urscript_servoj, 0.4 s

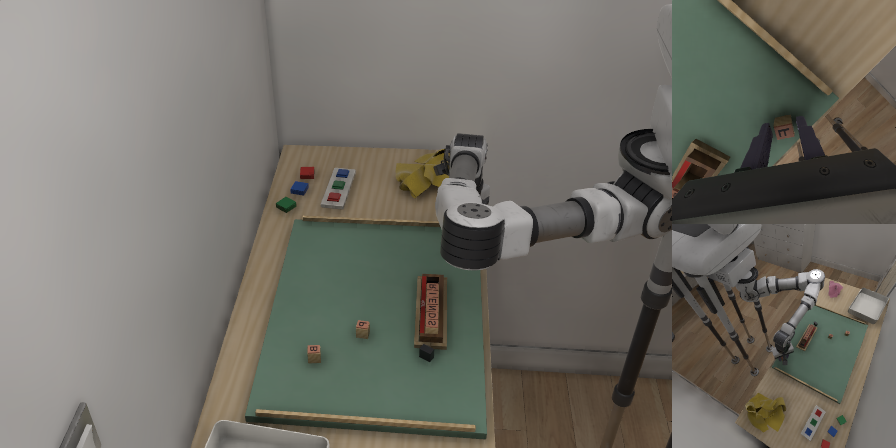R joints -35 99 98 133 89 78 -58, 543 -179 896, 0 0 -100, -63 -77 0, 35. Torso joints 663. Base. Camera 633 1140 1980, 11 -77 -62, -99 -11 -4
servoj([-0.6091, 1.7197, 1.7129, 2.3171, 1.5530, 1.3634, -1.0080])
rq_move(174)
set_torso([0.663])
set_base([0.000, 0.000, 0.0000])

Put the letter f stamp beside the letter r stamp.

rq_move(255)
